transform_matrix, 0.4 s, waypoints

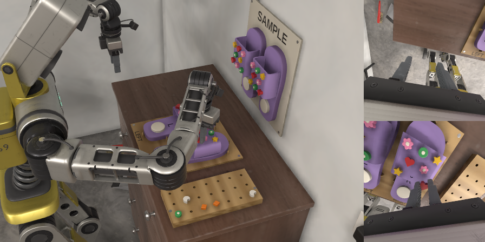R 486 -153 76, 0 0 -100, 61 -79 0, 16. L 333 252 140, 0 0 -100, -6 -100 0, 56. Base. Camera 100 -985 920, 28 71 -65, 93 -37 0
right matrix: 0.791 0.612 -0.001 0.486 0.612 -0.791 -0.004 -0.153 -0.003 0.003 -1.000 0.076; gripper: 0.016
left matrix: 0.998 -0.058 -0.003 0.333 -0.058 -0.998 -0.002 0.252 -0.002 0.002 -1.000 0.140; gripper: 0.056
base: 0.000 0.000 0.000

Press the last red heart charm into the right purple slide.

right matrix: 0.791 0.612 0.000 0.486 0.612 -0.791 -0.003 -0.153 -0.002 0.002 -1.000 0.057; gripper: 0.000
left matrix: 0.998 -0.058 -0.002 0.333 -0.058 -0.998 -0.002 0.252 -0.002 0.002 -1.000 0.140
